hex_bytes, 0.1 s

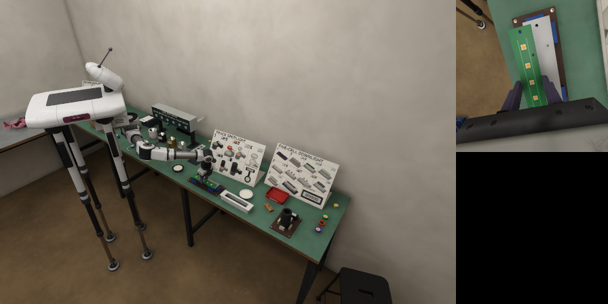R -162 1169 1354, -17 98 13, 61 0 80, 41. Base. Camera 1247, 0 57 82, 100 0 0

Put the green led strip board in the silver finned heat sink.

82B8838337F88097FEB83800800800
